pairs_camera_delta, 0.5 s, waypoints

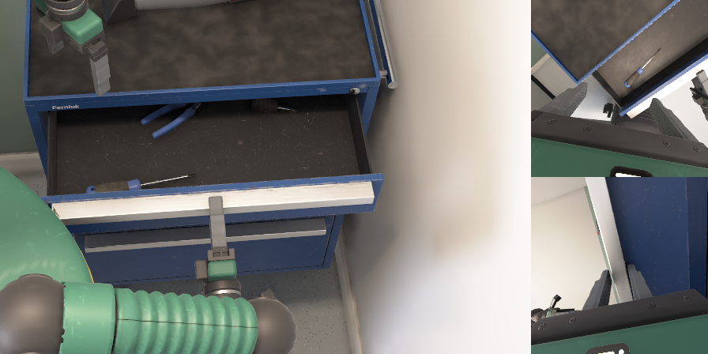R -90 55 1604, -10 -93 36, -7 37 93, 31. L -312 -186 1476, -6 52 85, 71 62 -33, 110. Camera 1501, 6 -52 -85

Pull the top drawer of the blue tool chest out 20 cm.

R: position x=+1 y=+5 z=-2 rotation rx=+0.2 ry=-0.1 rz=+0.0 grip=+19 | L: position x=+0 y=+1 z=-1
